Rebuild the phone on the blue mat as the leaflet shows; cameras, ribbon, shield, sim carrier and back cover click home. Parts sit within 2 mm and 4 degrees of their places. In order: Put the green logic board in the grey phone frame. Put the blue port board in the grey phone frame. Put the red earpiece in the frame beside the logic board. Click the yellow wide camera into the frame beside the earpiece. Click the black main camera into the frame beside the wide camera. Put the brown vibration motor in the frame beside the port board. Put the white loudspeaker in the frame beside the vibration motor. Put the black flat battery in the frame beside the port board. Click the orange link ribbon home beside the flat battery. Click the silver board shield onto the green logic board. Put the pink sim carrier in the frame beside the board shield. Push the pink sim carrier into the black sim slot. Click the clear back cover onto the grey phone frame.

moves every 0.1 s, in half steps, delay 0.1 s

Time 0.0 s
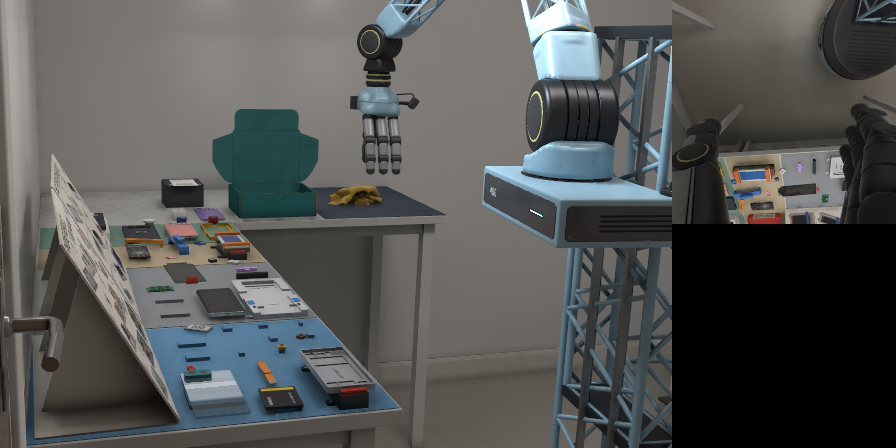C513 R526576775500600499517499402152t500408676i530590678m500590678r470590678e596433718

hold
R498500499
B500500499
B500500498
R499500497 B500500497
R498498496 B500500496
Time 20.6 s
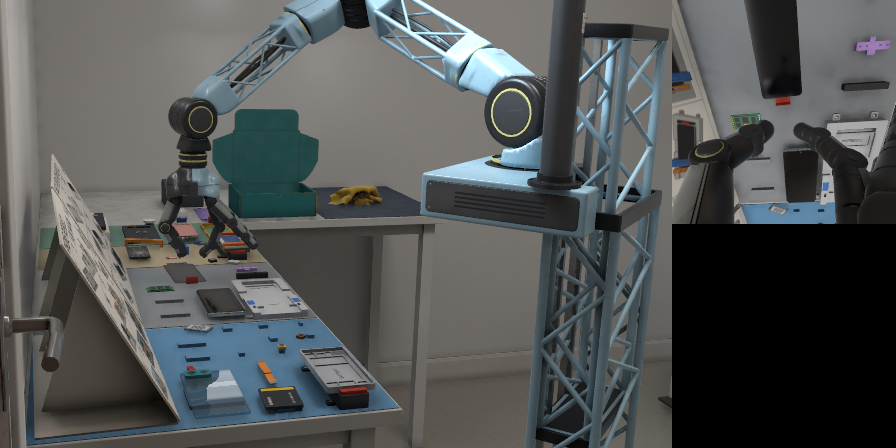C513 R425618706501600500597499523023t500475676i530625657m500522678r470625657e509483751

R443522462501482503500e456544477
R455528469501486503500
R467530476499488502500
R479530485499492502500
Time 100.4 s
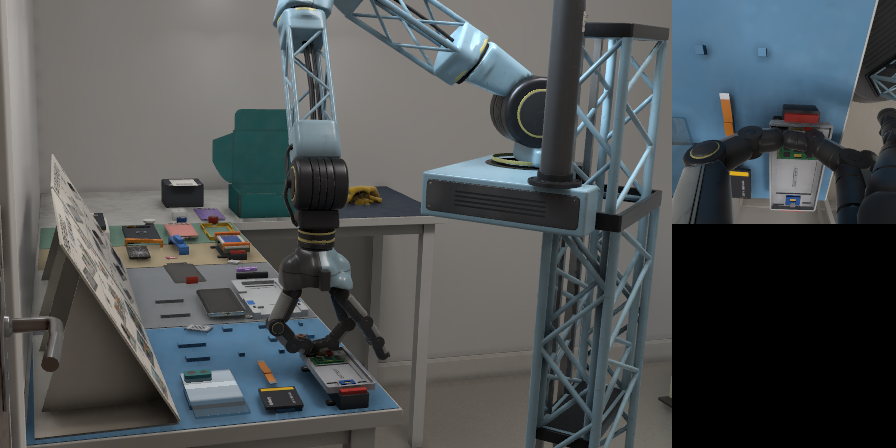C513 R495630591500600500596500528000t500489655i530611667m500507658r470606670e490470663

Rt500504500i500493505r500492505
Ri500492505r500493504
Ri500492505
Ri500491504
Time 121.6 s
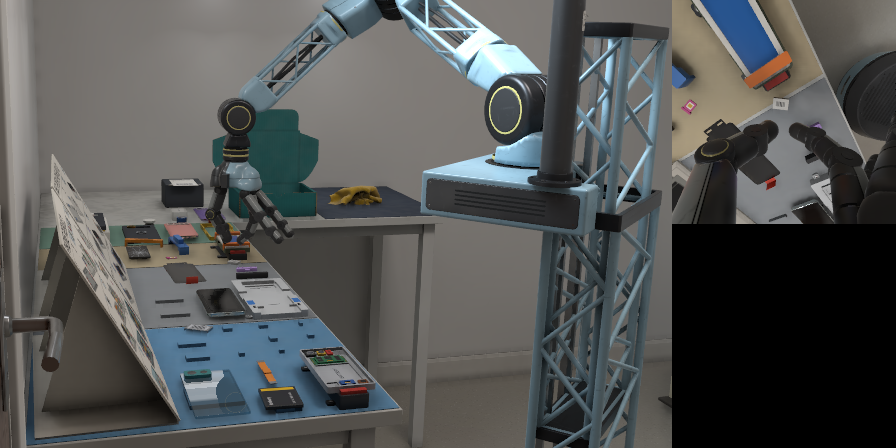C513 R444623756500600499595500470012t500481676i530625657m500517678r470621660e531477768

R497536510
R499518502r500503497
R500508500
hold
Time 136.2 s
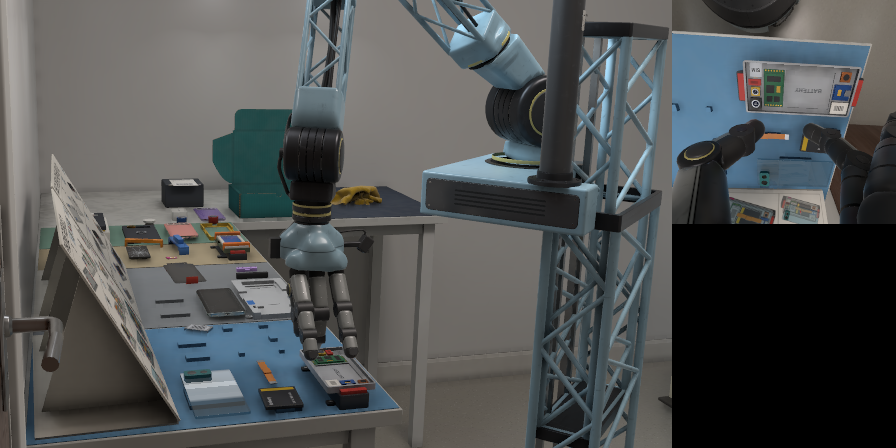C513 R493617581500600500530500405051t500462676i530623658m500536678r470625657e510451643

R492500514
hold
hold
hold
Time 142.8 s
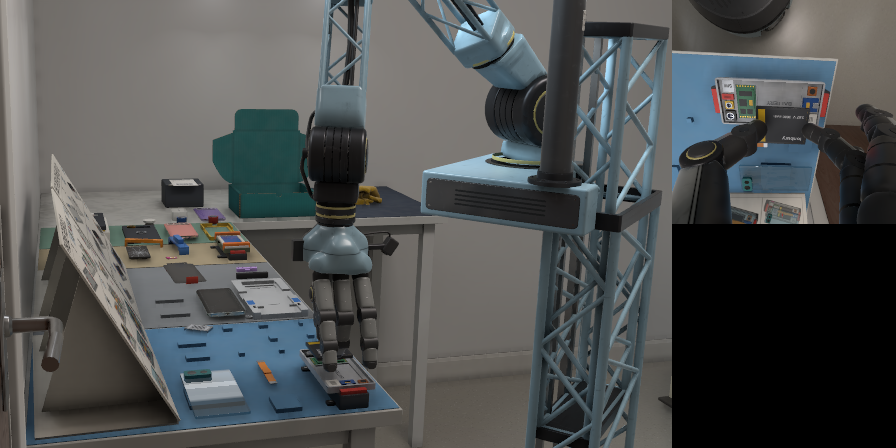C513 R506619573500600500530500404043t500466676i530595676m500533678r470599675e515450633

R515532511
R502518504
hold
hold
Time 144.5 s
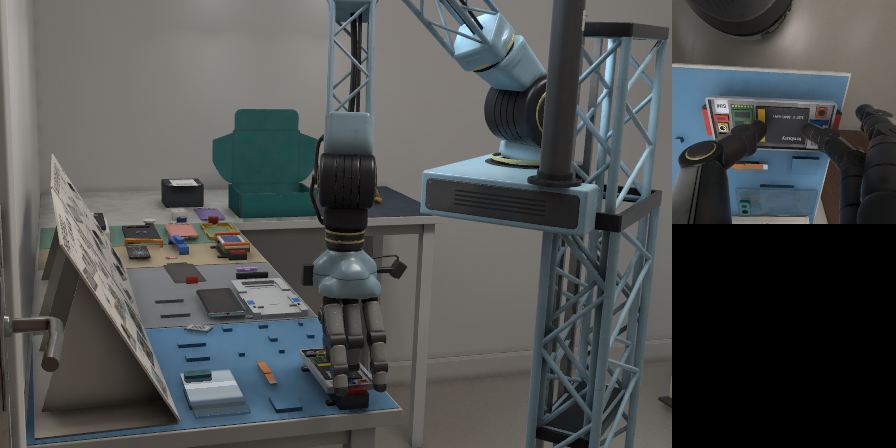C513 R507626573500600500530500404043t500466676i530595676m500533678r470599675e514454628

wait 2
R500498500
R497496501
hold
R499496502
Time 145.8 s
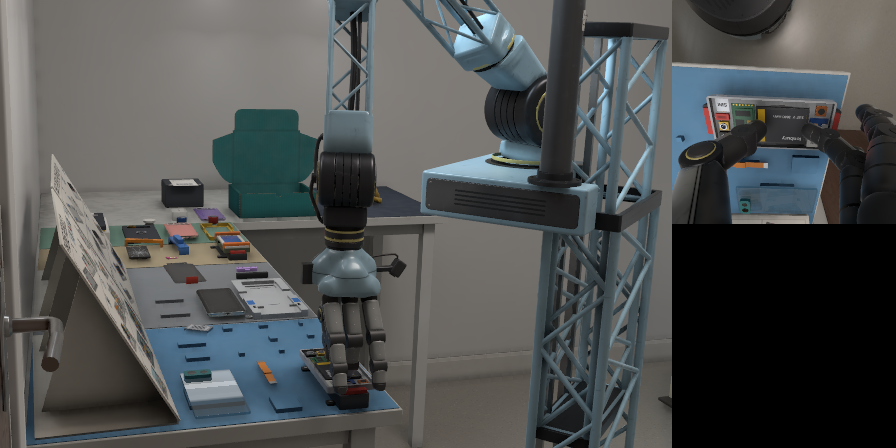C513 R507625573500600500530500404043t500466676i530595676m500533678r470599675e514454628

R500510500
R500510500
R500500500
hold
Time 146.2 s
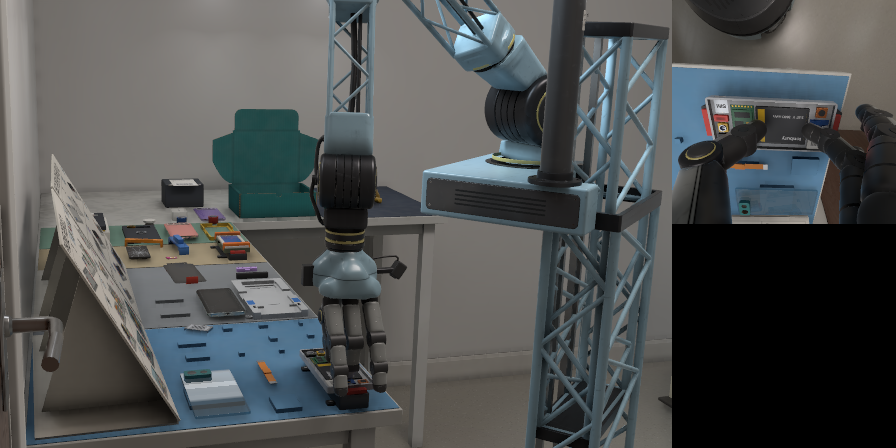C513 R507626573500600500530500405043t500466676i530595676m500533678r470599675e514454627

hold
hold
hold
hold
Rt500510498i500501500m500485496r500501499
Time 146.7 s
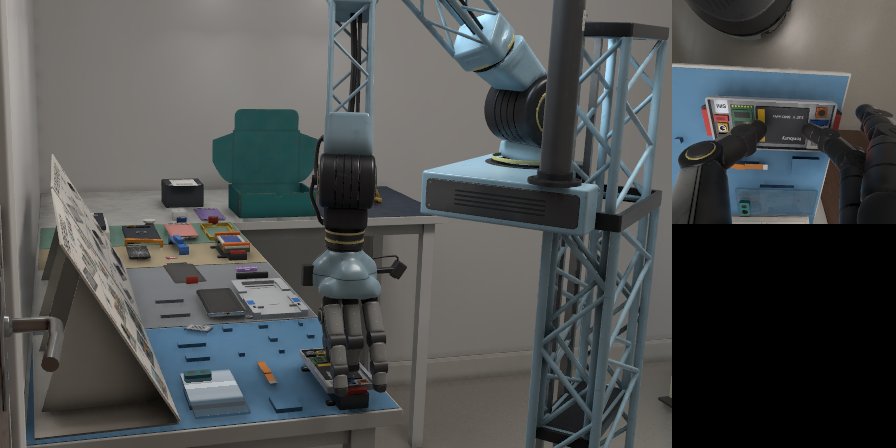C513 R507626573500600500530500404043t500466676i530595676m500533678r470599675e514454628

Rt500505499i500511494m500491498r500510494
R500498500t500498500i500517491m500499500r500516490
Rt500495500i500522487m500504500r500516490
Rt500495500i500519487r500515489
Ri500513490r500511491
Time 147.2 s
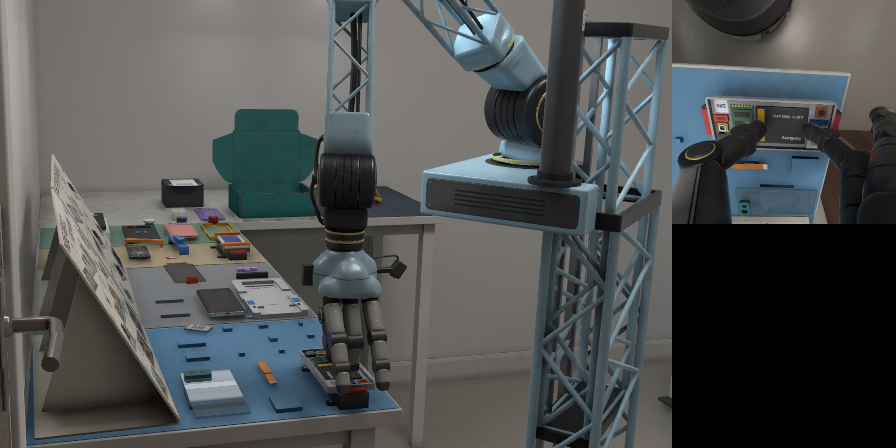C513 R507626573500600500530500404047t500464676i530615665m500534678r470616665e514454628

hold
Rm500502500
R500498500r500505496
R500492500m500502500
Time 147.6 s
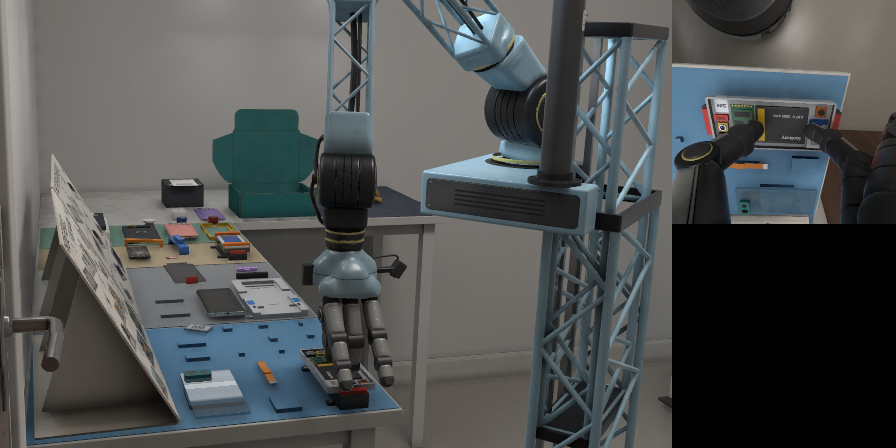C513 R507625573500600500530500404050t500462676i530623658m500536678r470622659e514454628

R500484500t500498500r500502498
R501476503t500499500
R501470503
R502472501m500499500
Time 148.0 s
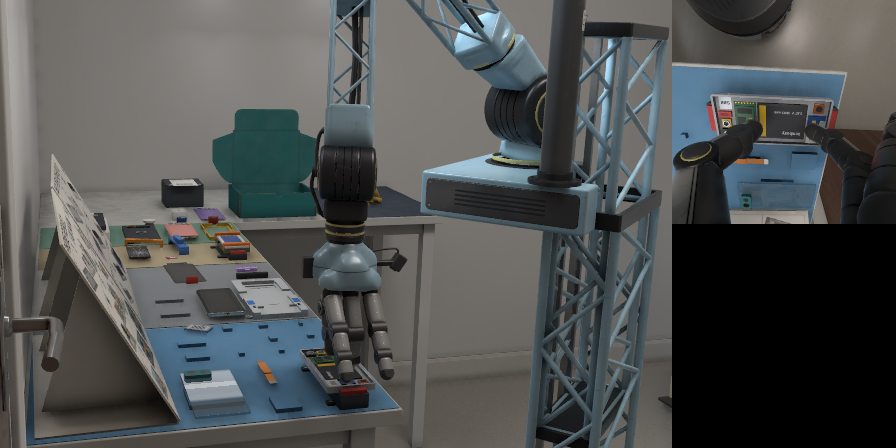C513 R506621573500600500530500404053t500461676i530623658m500537678r470624657e515451630

R503478499
R500488500
hold
hold
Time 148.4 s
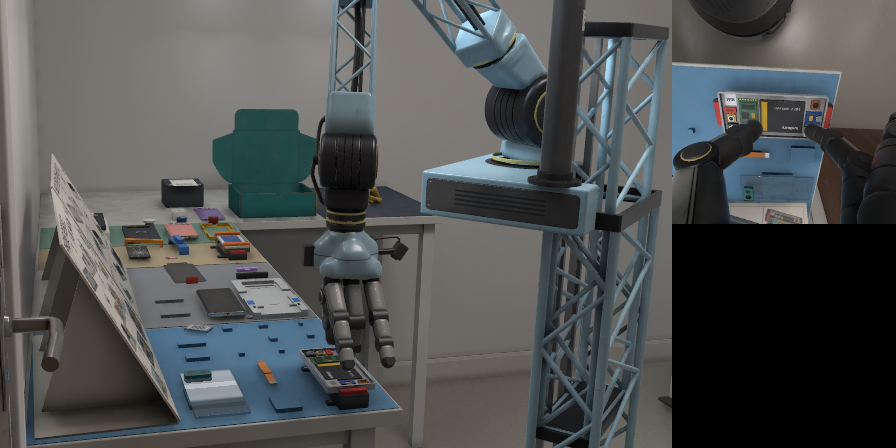C513 R507618573500600500530500404052t500461676i530623658m500536678r470624657e516449632

hold
R483504506t500497500m500503500
R461510515t500494500m500507500
R438514524t500491500m500510500
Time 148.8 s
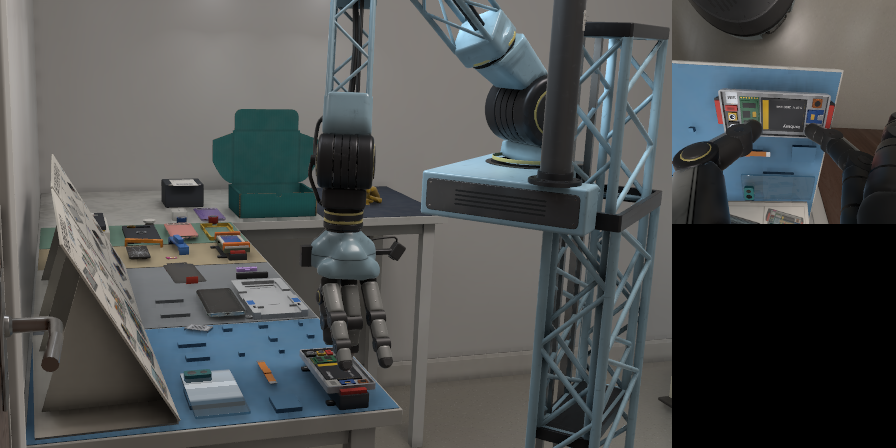C513 R503619574500600500530500405057t500459676i530623658m500539678r470624657e514451634

R424512528500502500500t500489500m500511500
R415510531t500491500m500509500
R413512530
R424516528502502501500
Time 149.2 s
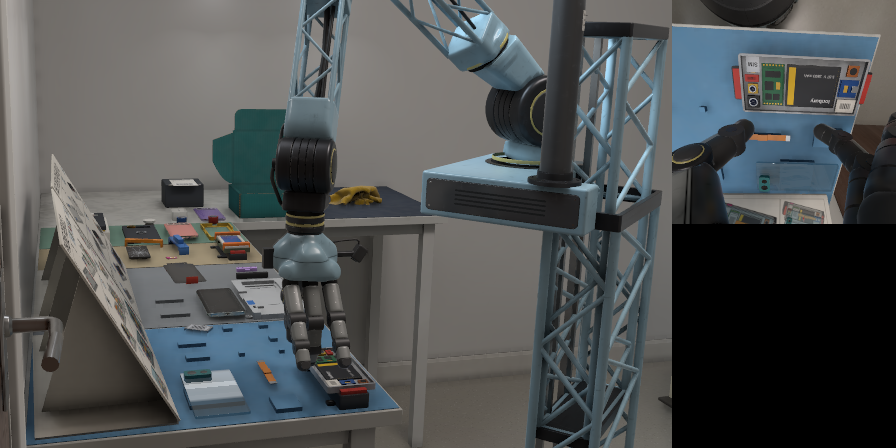C513 R485622581501600500529500404078t500448676i530623658m500550678r470624657e506455641

R441522521t500498500
R462524513499502502500
R479524509499502502500
R493514505
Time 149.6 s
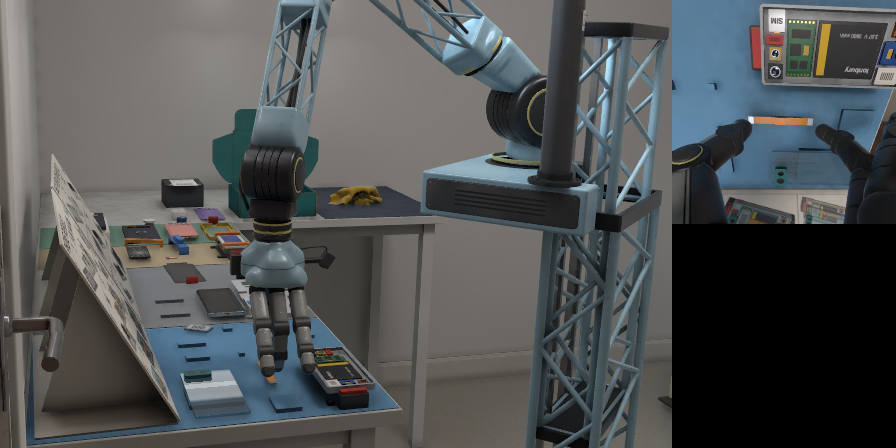C513 R478626583500600500528500404080t500447676i530623658m500551678r470624657e501460643

hold
hold
hold
R500502500500498500500
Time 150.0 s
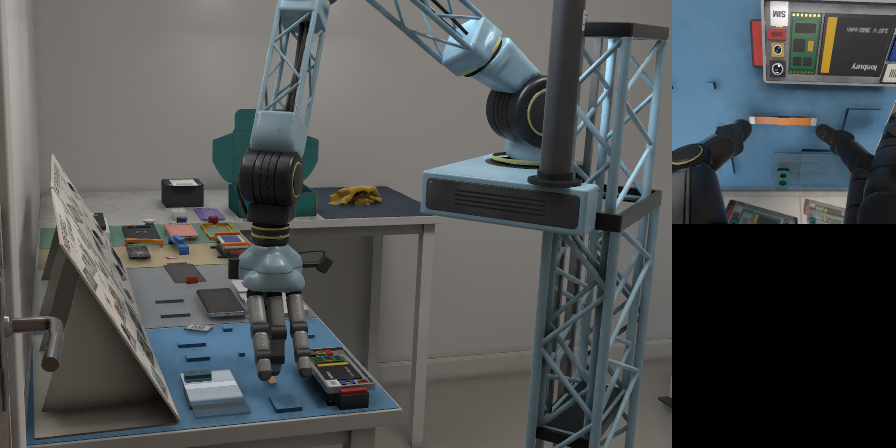C513 R478627583500600500527500404080t500447676i530623658m500551678r470624657e501461643

R503506499500496500500
R504510498500494500500
R504512498
R501512498
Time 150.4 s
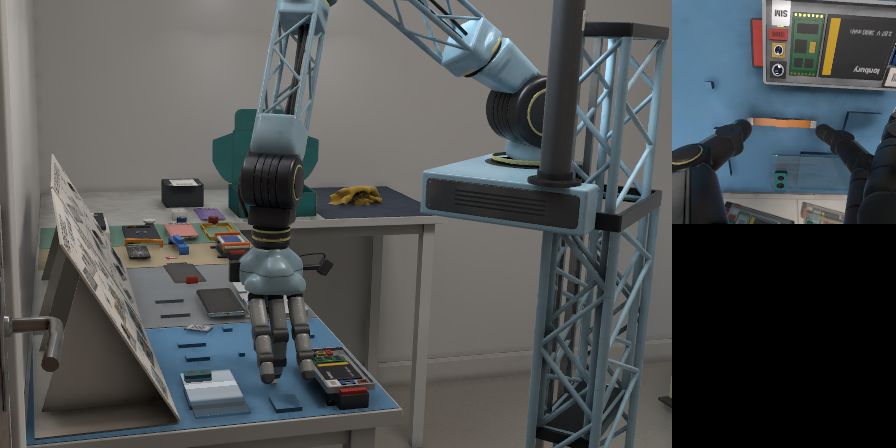C513 R478629583500600500530500405080t500447676i530623658m500551678r470624657e500462642

R499512502
R499512502
R500512500
R501512498
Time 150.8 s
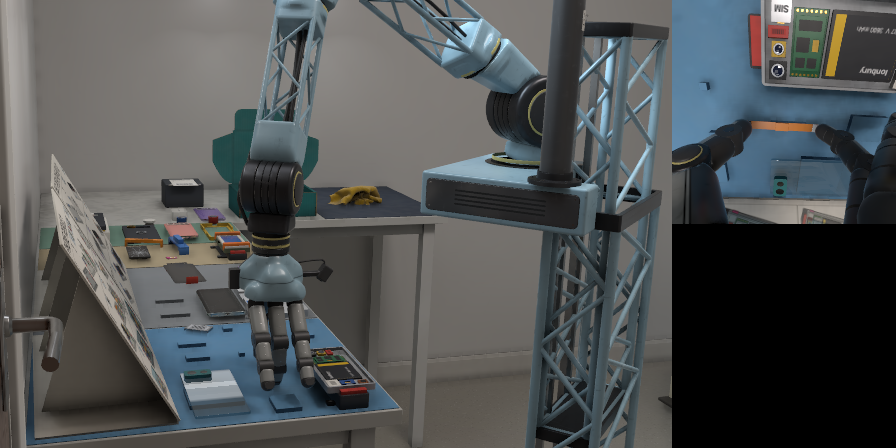C513 R478631583500600500530500405080t500447676i530623658m500551678r470624657e499464641

R500500500
hold
hold
hold
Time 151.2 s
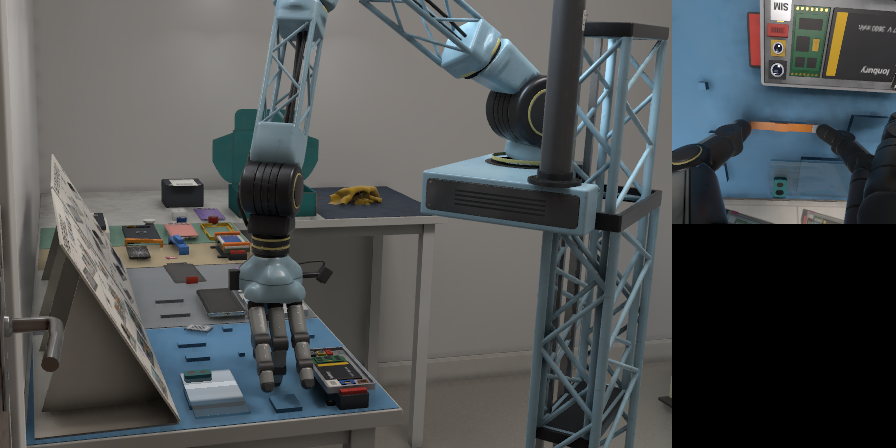C513 R478631583500600501530501405082t500446676i530623658m500552678r470624657e499464641

hold
Rm500499500
Rt500501500
Rt500504500
Rt500505500
Rt500505500
Rt500505500
Rt500505500
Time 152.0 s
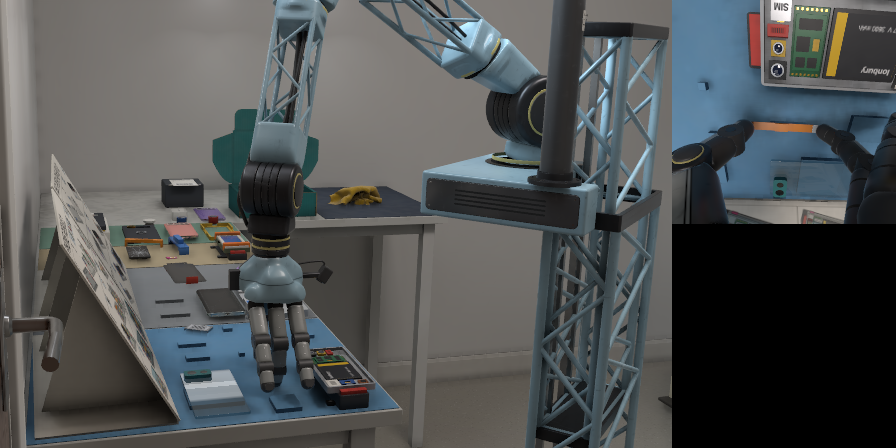C513 R478631583500600501530501405077t500451676i530623658m500552678r470624657e499464641

Rt500505500
Rt500505500
Rt500501500m500498500
Rt500504500i500499500m500492500r500497502
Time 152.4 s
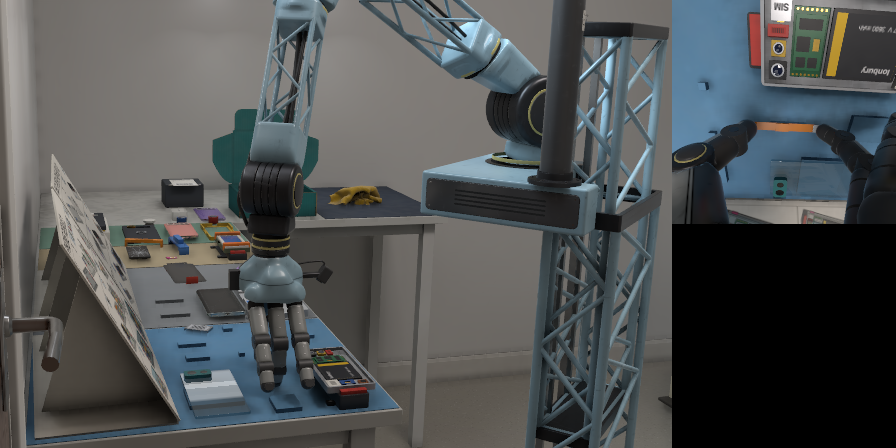C513 R478631583500600501530501405074t500454676i530623658m500552678r470624657e499464641

Rt500508499i500495504m500486499r500493506
Rt500509499i500492507m500484499r500492506
Ri500493505r500492506
R503498499i500494504m500488499r500492506
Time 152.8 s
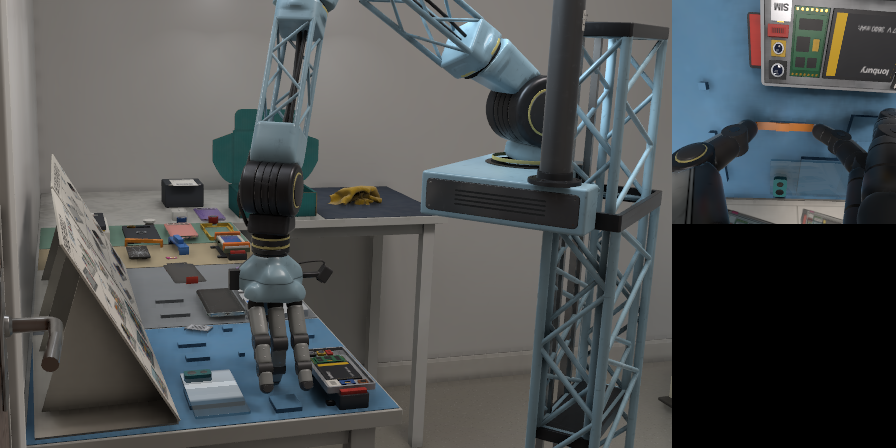C513 R478631583500600500530500405069t500454676i530613667m500547678r470615665e499463641

R502492501i500495504r500492505
R500484500i500492505r500492505
R500474500r500492505
R500470500i500496502r500492505
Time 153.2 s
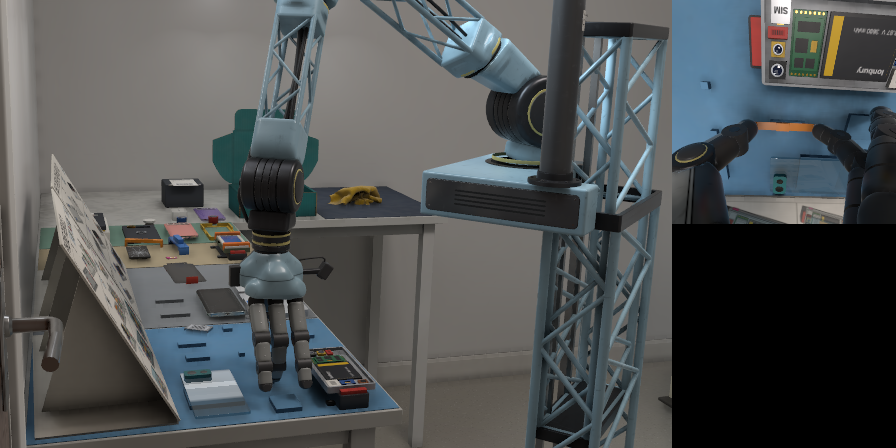C513 R478627583500600500530500405069t500454676i530605672m500547678r470605671e500462642

R502470501i500496502r500492505
R501478503i500496502r500492504
Ri500495502
R500496500
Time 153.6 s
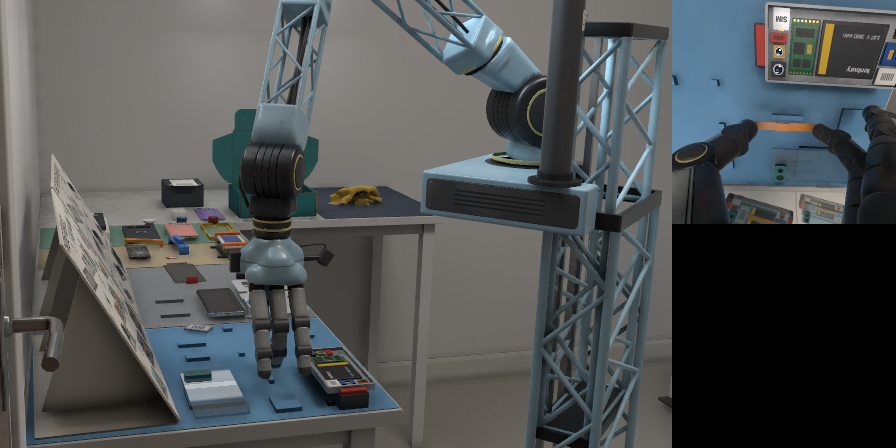C513 R478624583500600500530500405069t500454676i530600674m500547678r470597675e502459644

Ri500496502r500497501
Ri500496502r500498501
R502496501
R505482499
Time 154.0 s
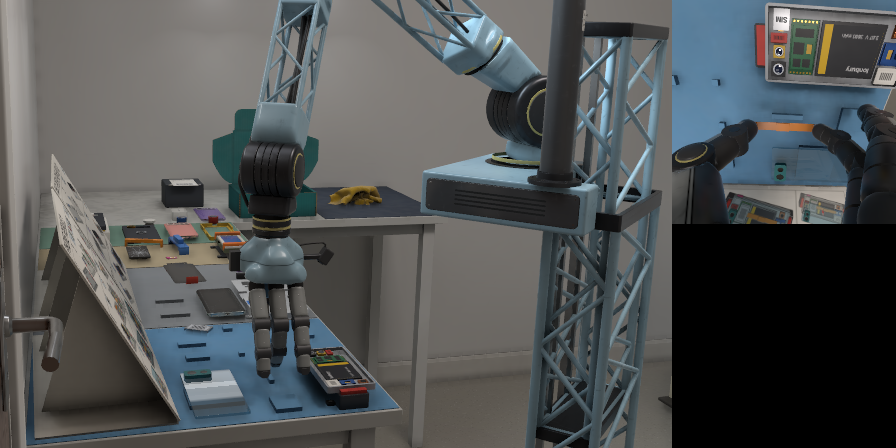C513 R478624583500600500530500405069t500454676i530596676m500547678r470595676e502459644

R515468495
R532456489
R552458482500502500500
R576468472
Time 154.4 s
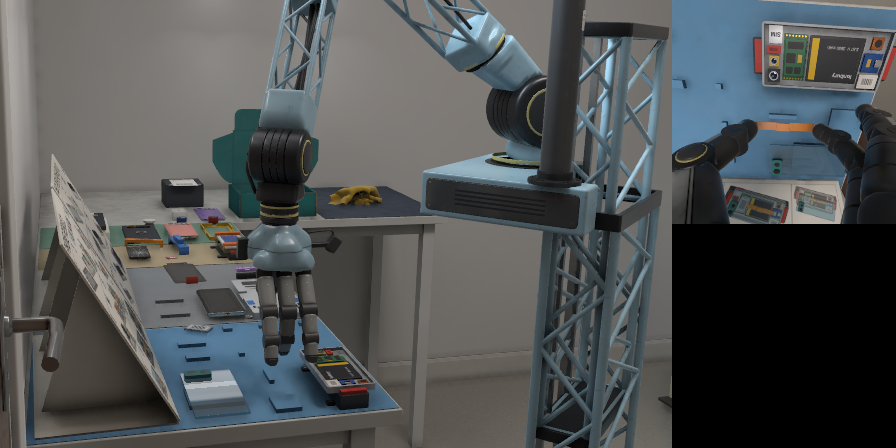C513 R484616581500600500530500405069t500454676i530595676m500547678r470594676e507453644

R592486468498502499500
R590506469
R574522476
R555534481
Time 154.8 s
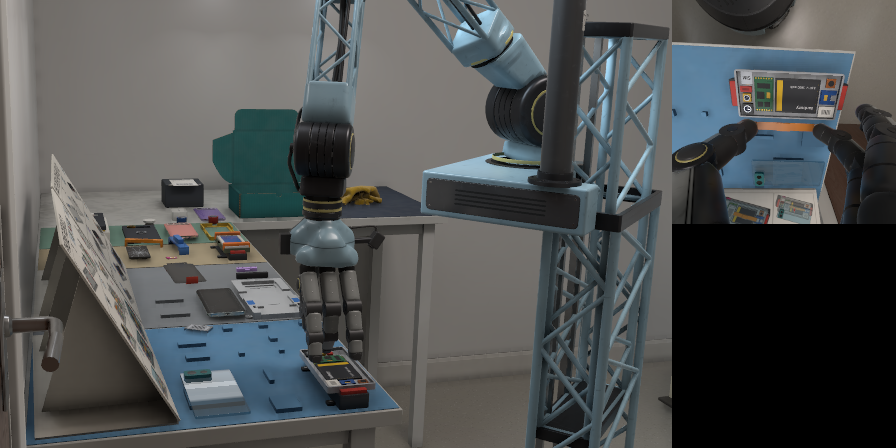C513 R501616575500600500529500404070t500454676i530595676m500547678r470595676e515449636

R539538488
R520532493
R508524498
R503512499
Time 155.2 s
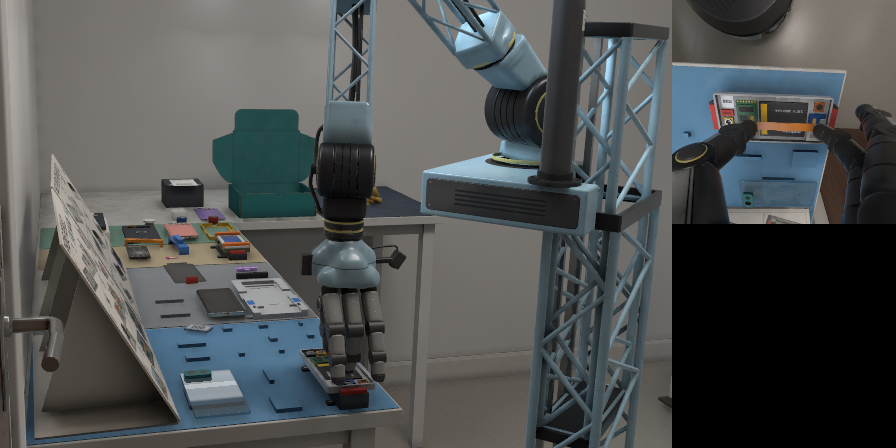C513 R506623573500600500529500404070t500454676i530595676m500547678r470595676e515452629

hold
hold
hold
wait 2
R499504502500502500500
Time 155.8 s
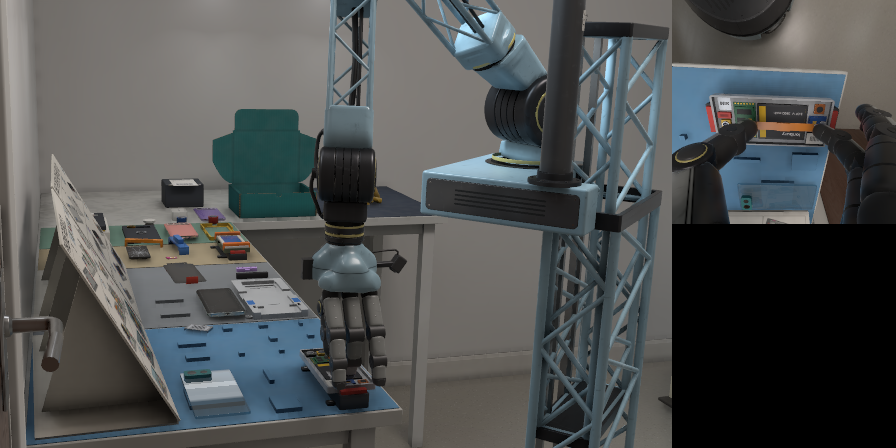C513 R506623573500600500529500404070t500454676i530595676m500547678r470595676e515452629

R499508502
R500512500
R501512498
R500512500
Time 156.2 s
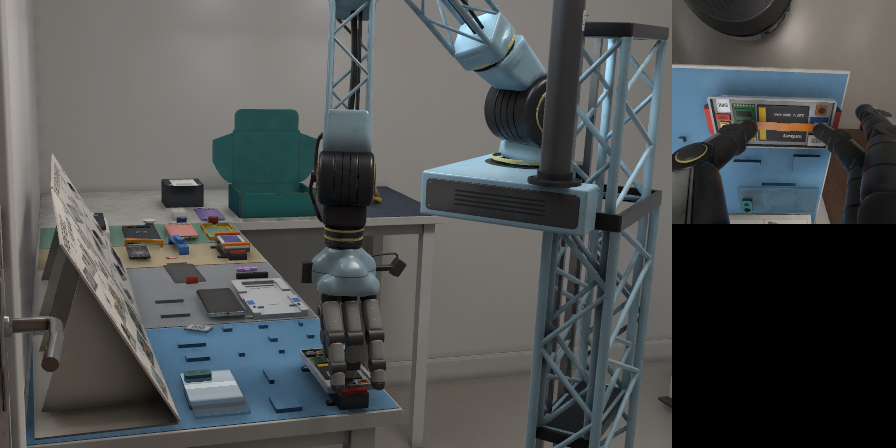C513 R506625573500600500528500404070t500454676i530595676m500547678r470594676e515453627

R500500500
hold
hold
hold
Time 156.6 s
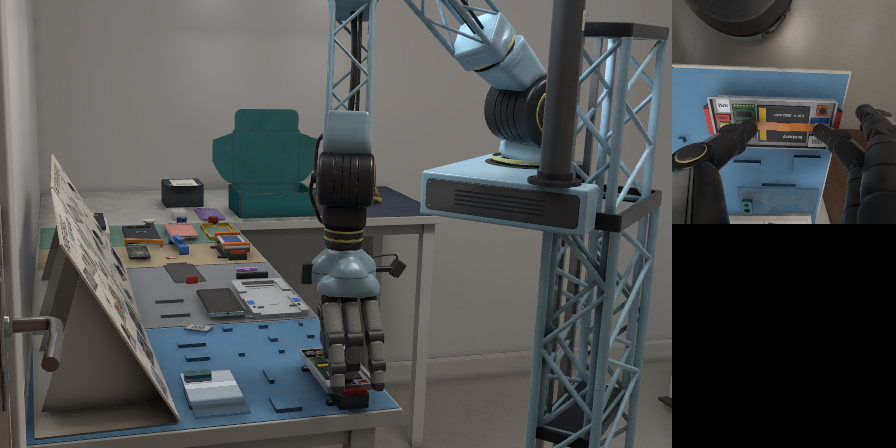C513 R506625573500600500528500404070t500454676i530595676m500548678r470594676e515453628

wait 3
R501498498
R501496498
R500488500
R500482500
hold
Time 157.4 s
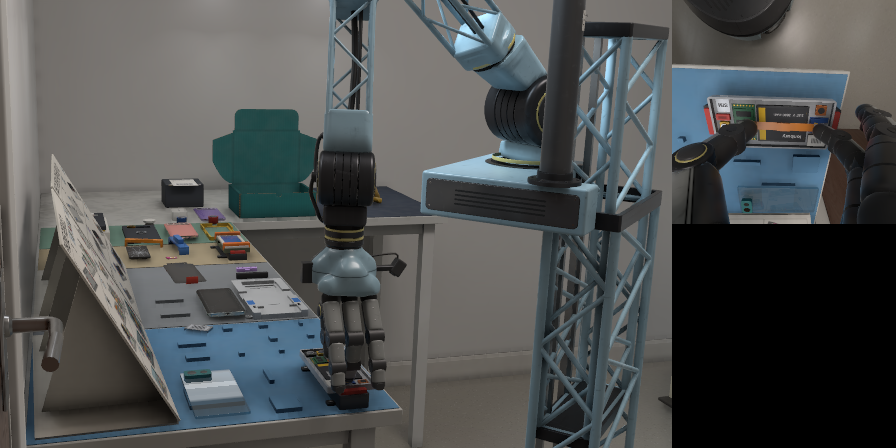C513 R506624573500600500528500404070t500454676i530595676m500547678r470594676e515452629

R501496503
hold
hold
hold
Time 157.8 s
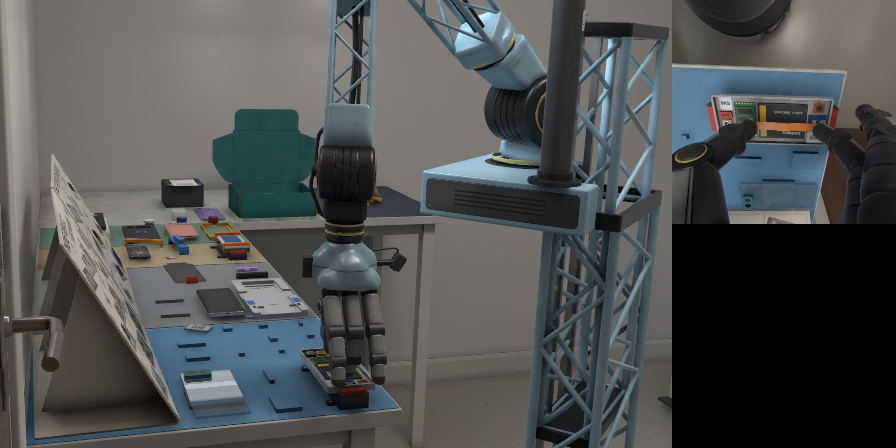C513 R506623573500600500528500404070t500454676i530595676m500547678r470594676e515452629

R499500506
R496500514498498499500
R495500520496498500500
R495500520
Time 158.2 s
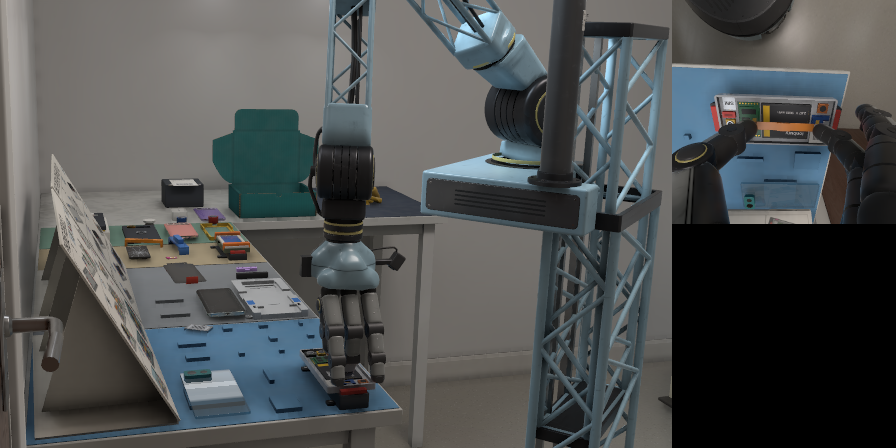C513 R506623575500600498529498404070t500454676i530595676m500547678r470594676e515451631

R496500519496500500500
R494500518497498498500
R495502520497498498500
R496502519
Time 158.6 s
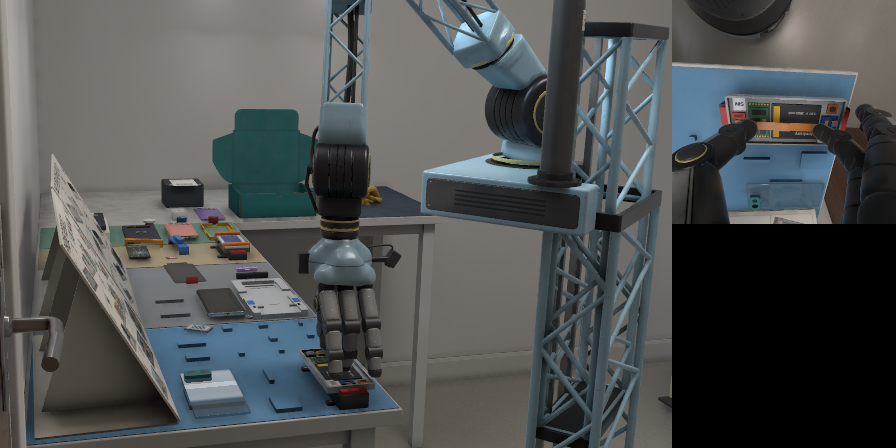C513 R505623579501600496530496405070t500454676i530595676m500547678r470594676e513451635

R498500511
hold
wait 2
R500502500
R500506500
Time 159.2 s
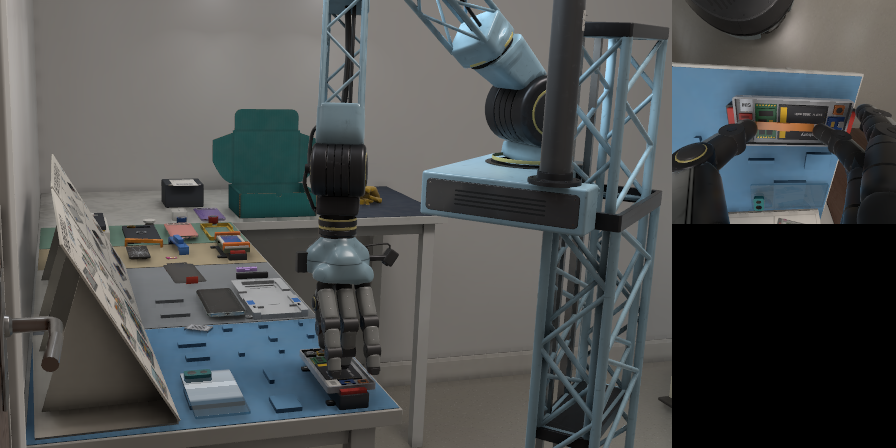C513 R504623580501600496530495405070t500454676i530595676m500547678r470594676e513451636

R500512500
R500512500
R500516500498500499500
R500520500
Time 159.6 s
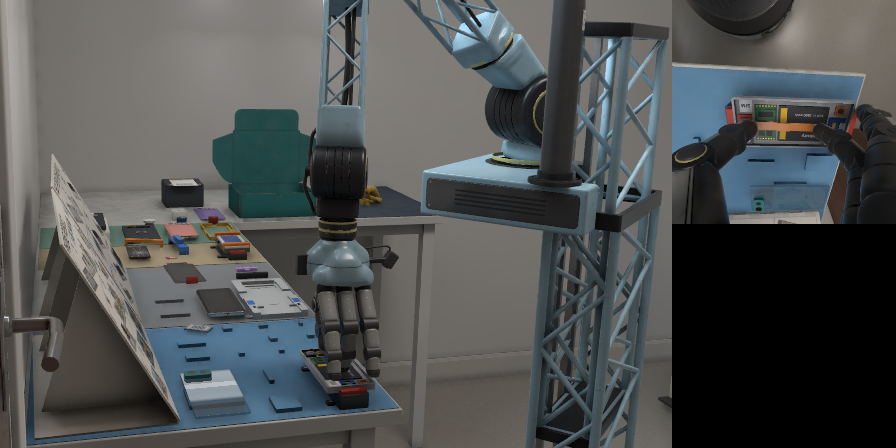C513 R504624580501600496530496405070t500454676i530595676m500548678r470594676e513451634

R500524500
R500528500
R500530500
R500534500
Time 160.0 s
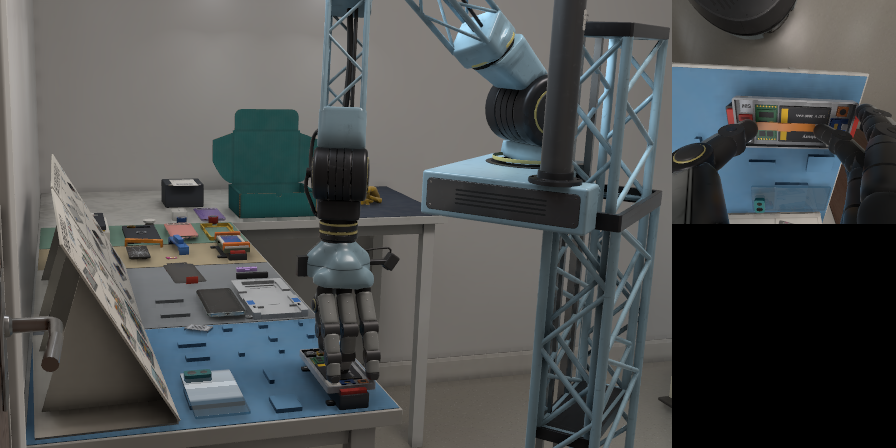C513 R504625581500600498530498404070t500455674i530595676m500549678r470594676e514452632

R500538500
R498500499500500500500
hold
hold
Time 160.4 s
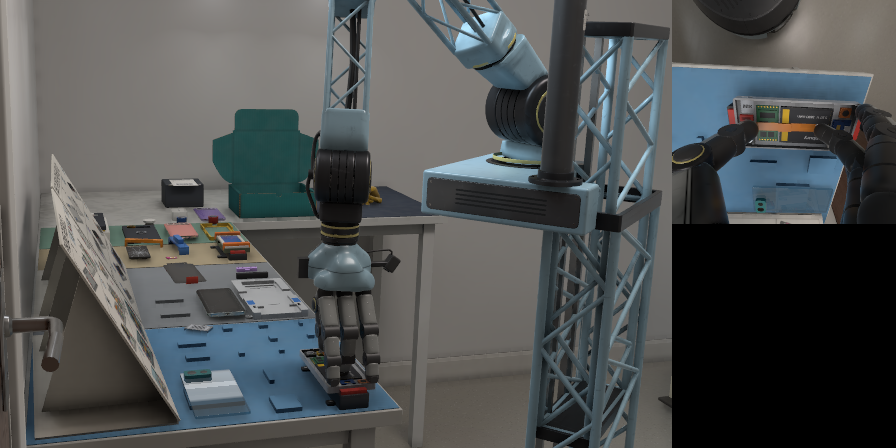C513 R504624580498600502529502404069t500455675i530595676m500548678r470594676e516451630

hold
hold
hold
R500486500
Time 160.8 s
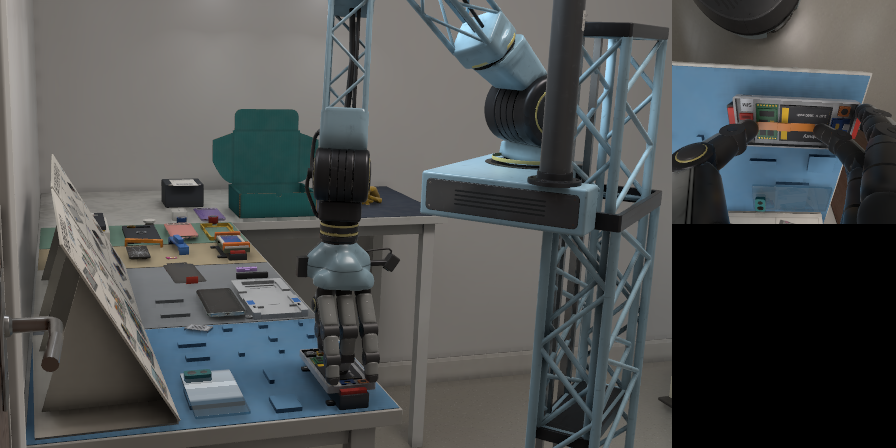C513 R504625580499600500529500404069t500455676i530595676m500548678r470594676e515451631

R502468501
R500454500
R501456503
R499472502
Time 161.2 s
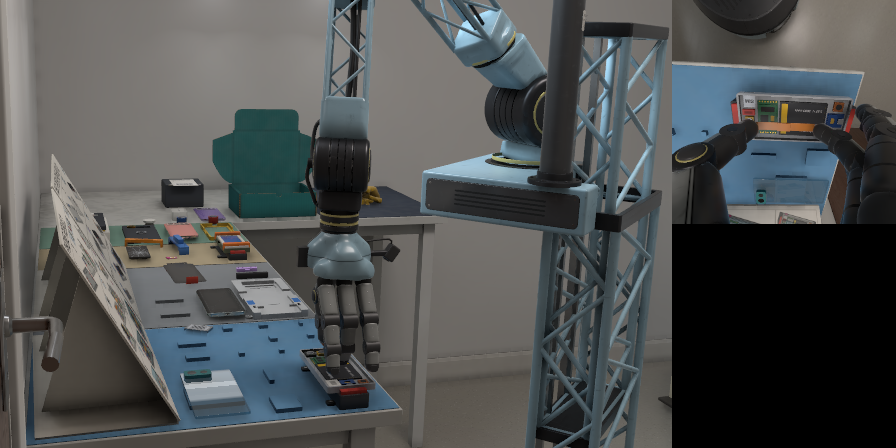C513 R504617580499600499529499404069t500455676i530595676m500548678r470594676e517447636

R500490500
hold
hold
R502506501498500499500
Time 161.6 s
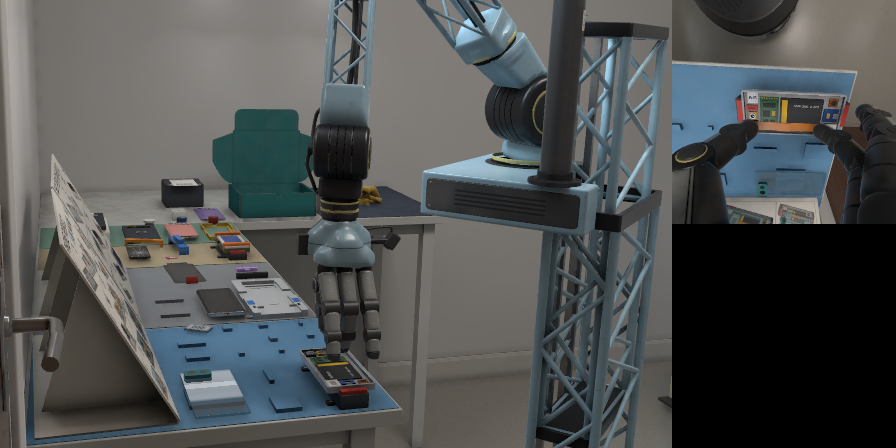C513 R504616580500600499530499404069t500455676i530595676m500548678r470594676e517446637

R502514501497500498500
R502520501497500498500
R500520500497500498500
R500518500497500498500
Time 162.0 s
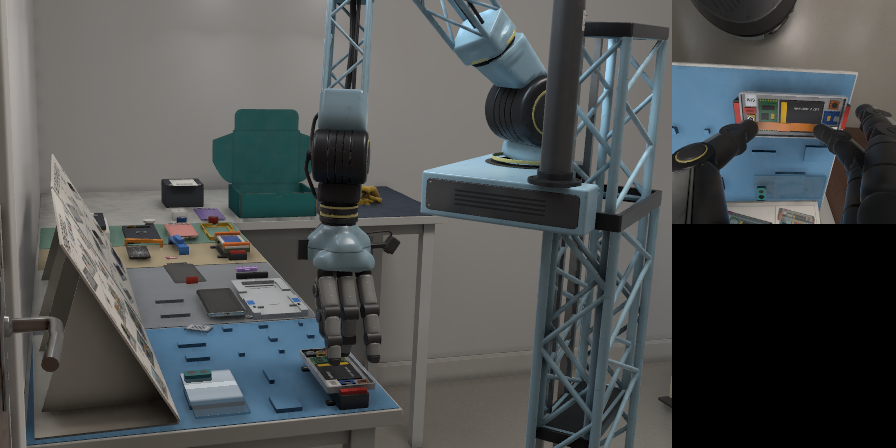C513 R504619580501600497530497405069t500455676i530595676m500548678r470594676e515448637

R499516502497500498500
R499518502496500500500
R502518501496500500500
hold
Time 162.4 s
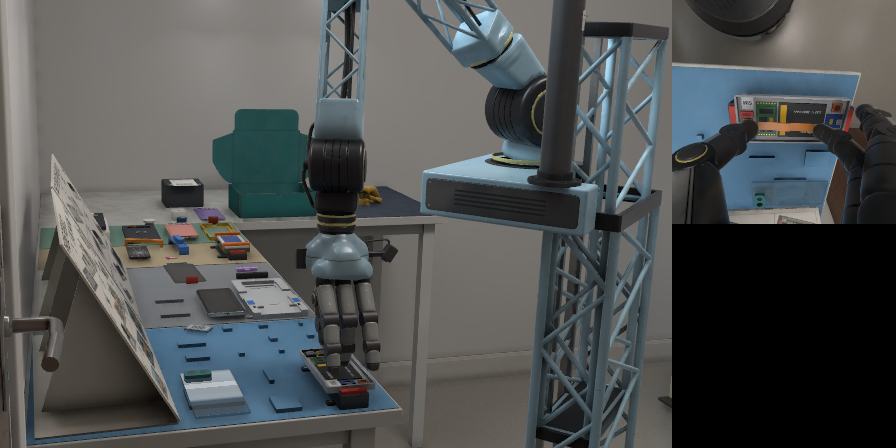C513 R504623581502600495530495405069t500455676i530595676m500548678r470594676e513450636

R500502500498500499500
hold
hold
hold
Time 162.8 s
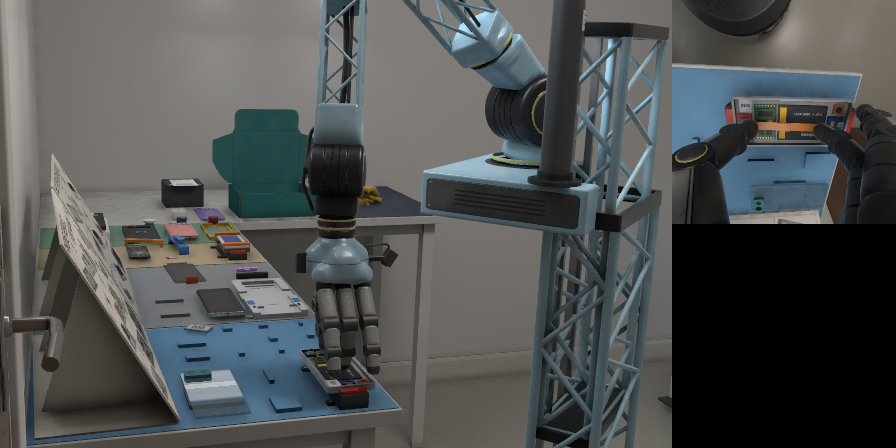C513 R504623580502600494530494405069t500455676i530595676m500548678r470594676e512451637

R502504501
R502508501
R500512500
R500514500
R500518500
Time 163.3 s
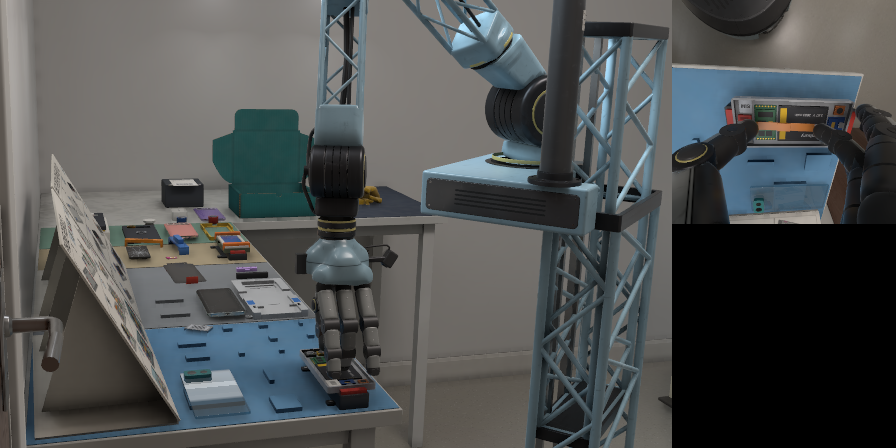C513 R504624580502600495529494405069t500455675i530595676m500548678r470594676e513451635

R500522500
R500526500
R500530500
R500534500
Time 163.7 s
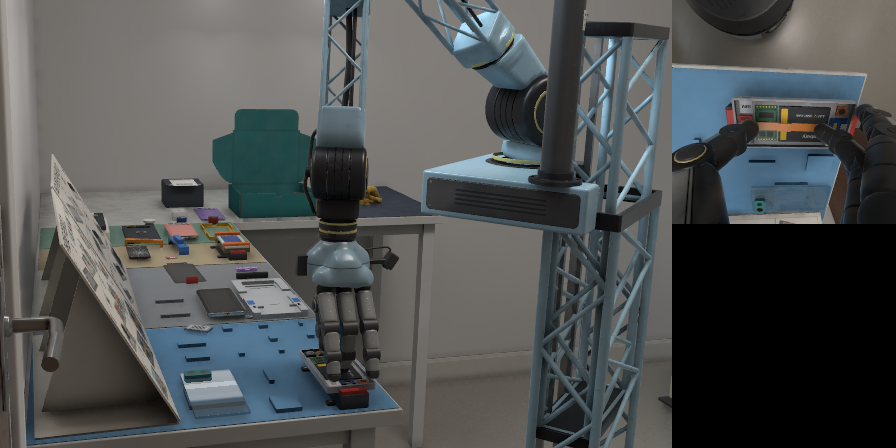C513 R504625581500600497529497404069t500457674i530595676m500550678r470594676e514451633

R501538498493498496500
R498500499500500500500
hold
hold
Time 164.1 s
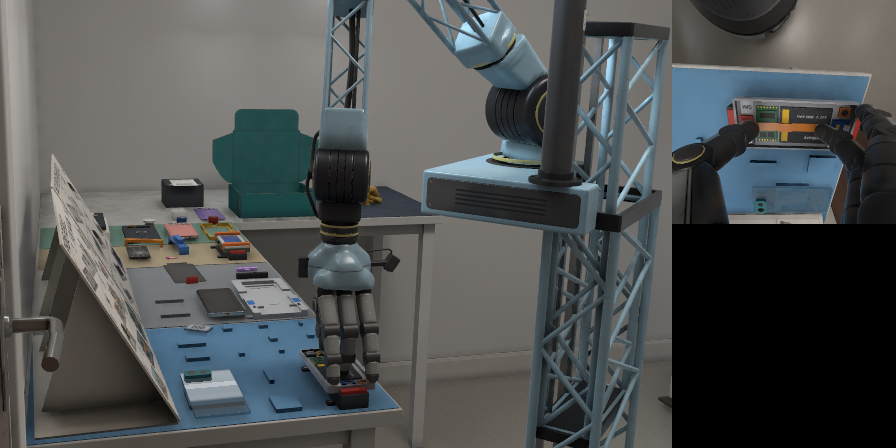C513 R504624580499600500529501404069t500456675i530595676m500548678r470594676e516451631

hold
hold
hold
R500486500
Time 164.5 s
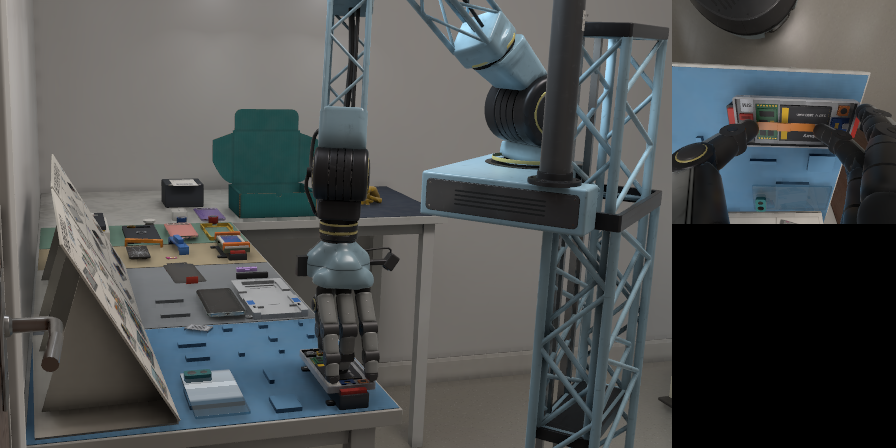C513 R504624581500600499529499404069t500456675i530595676m500548678r470594676e515451632

R500468500
R499456502
R502456501
R500472500
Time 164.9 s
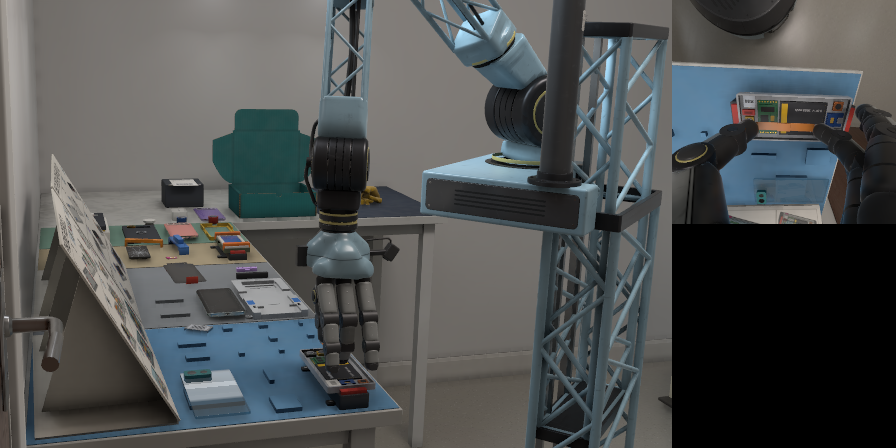C513 R504618581500600498529498404069t500455676i530595676m500548678r470594676e516447637

hold
hold
hold
R500506500
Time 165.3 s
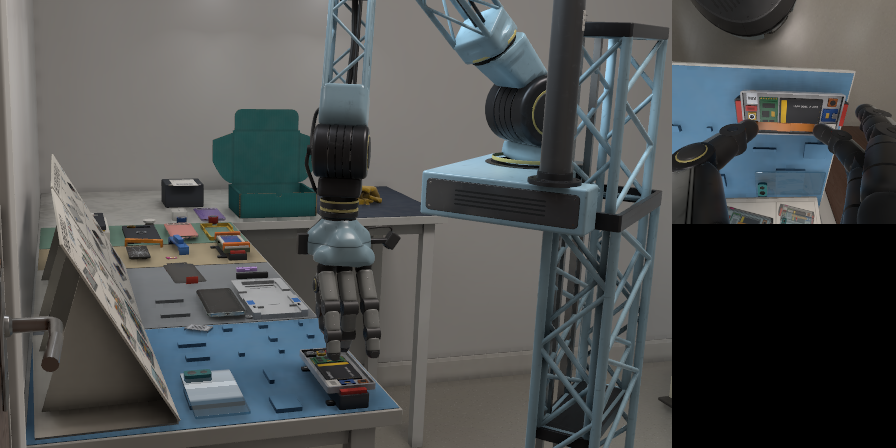C513 R504616580500600498529498404069t500455676i530595676m500548678r470594676e517446638

R500514500498500499500
R500520500
R501518503
R502516501
